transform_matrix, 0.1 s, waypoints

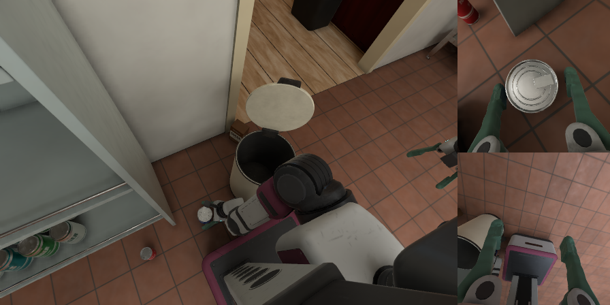R 520 84 547, 0 0 -100, 0 -100 0, 100. L -111 357 51, -58 27 -77, 41 91 1, 100. Camera -173 164 1134, 26 36 -90, 88 -47 7
right matrix: 1.000 0.000 0.000 0.520 0.000 -1.000 0.000 0.084 0.000 0.000 -1.000 0.547; gripper: 0.100
left matrix: -0.707 0.407 -0.578 -0.111 0.309 0.913 0.265 0.357 0.636 0.009 -0.772 0.051; gripper: 0.100

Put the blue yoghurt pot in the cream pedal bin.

right matrix: 1.000 0.000 0.001 0.520 0.000 -1.000 0.000 0.084 0.001 0.000 -1.000 0.548
left matrix: -0.682 0.425 -0.595 -0.113 0.318 0.905 0.281 0.357 0.659 0.002 -0.753 0.041
